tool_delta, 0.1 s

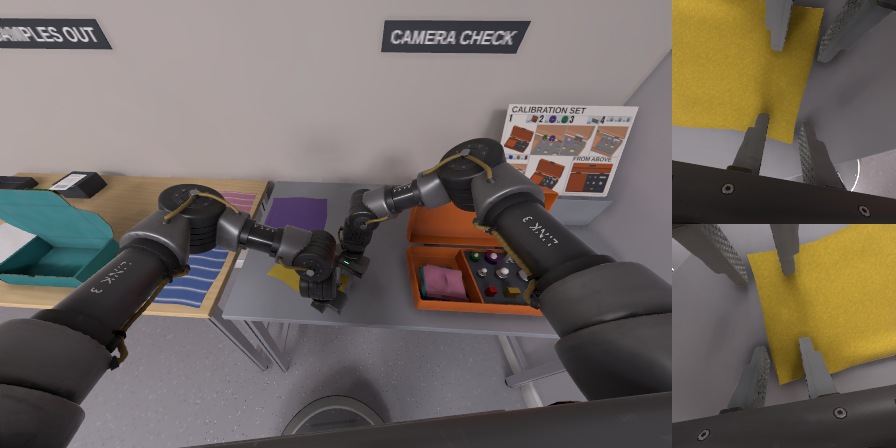R 24 646 368, -16 97 -18, -85 -4 53, 31. L -18 646 298, 9 97 23, 85 4 -53, 30. Base. Head -5 46. Camera 661, 0 72 69, 100 0 0

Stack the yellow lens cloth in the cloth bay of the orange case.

R500502503499501500497 L500499502500500499497 B500500500
